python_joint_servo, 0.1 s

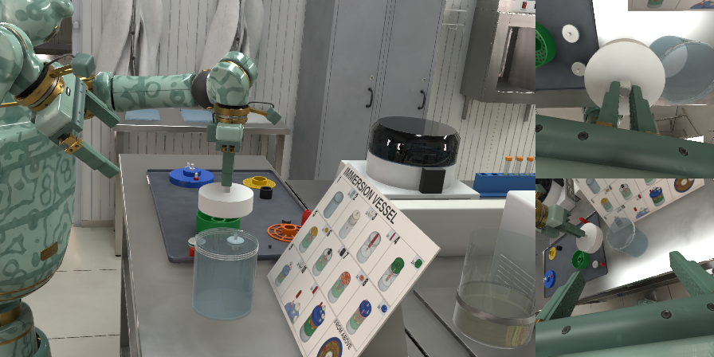R joints 72 52 -10 125 -125 124 3, 420 -227 1240, 48 58 -66, 44 -81 -40, 110. L joints 105 22 -77 87 -136 136 30, 507 91 1105, 0 2 -100, 26 -96 -2, 14. Torso joints 310. Base. Camera 900 -1082 1522, -24 92 -31, 96 28 9
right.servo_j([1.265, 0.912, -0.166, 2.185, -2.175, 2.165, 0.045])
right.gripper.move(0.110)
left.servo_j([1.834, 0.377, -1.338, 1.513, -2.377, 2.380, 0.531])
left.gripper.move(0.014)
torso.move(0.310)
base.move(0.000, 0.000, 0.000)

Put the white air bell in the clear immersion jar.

right.servo_j([1.265, 0.911, -0.166, 2.184, -2.174, 2.164, 0.045])
left.servo_j([1.838, 0.346, -1.338, 1.477, -2.380, 2.377, 0.539])
left.gripper.move(0.000)
